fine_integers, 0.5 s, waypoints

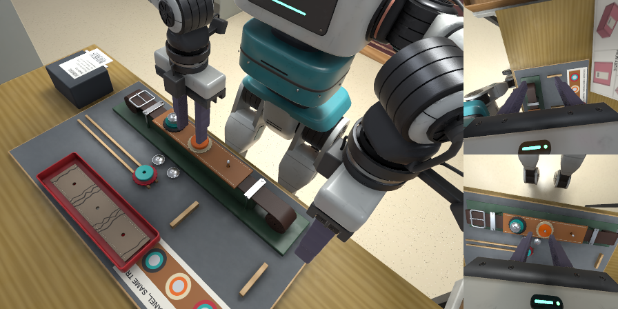R 413 -9 124, 0 0 -100, 2 100 0, 45. L 469 309 202, 0 -1 -100, 100 -3 0, 74. Base. Camera 703 304 602, -50 -35 -79, -65 76 7
41263,-938,12374,322,31392,-45,4450,46913,30901,20227,22540,21816,-37,7415,0,0,0

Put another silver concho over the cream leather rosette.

46838,-6598,7800,456,31428,-6,4045,46941,30876,20195,22542,21819,-35,7415,-10,-5,0
